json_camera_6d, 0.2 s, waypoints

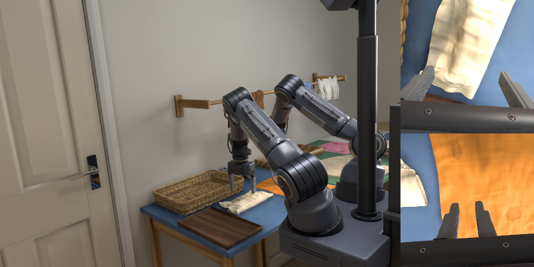R 378 166 1646, 9 98 20, 74 -20 65, 22. L 184 240 1497, 9 98 20, 81 4 -59, 94. Base. Camera 631, -9 -98 -20
{"right": {"position": [0.378, 0.166, 1.646], "rotation": [-0.669, -0.084, 0.738, 0.737, -0.202, 0.645], "gripper": 0.022}, "left": {"position": [0.184, 0.240, 1.497], "rotation": [0.581, -0.214, 0.786, 0.809, 0.043, -0.586], "gripper": 0.094}, "base": [0.000, 0.000, 0.000]}

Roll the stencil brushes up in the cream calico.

{"right": {"position": [0.378, 0.166, 1.646], "rotation": [-0.669, -0.084, 0.738, 0.737, -0.202, 0.645], "gripper": 0.022}, "left": {"position": [0.207, 0.249, 1.508], "rotation": [0.694, -0.204, 0.691, 0.714, 0.073, -0.696], "gripper": 0.094}, "base": [0.000, 0.000, 0.000]}
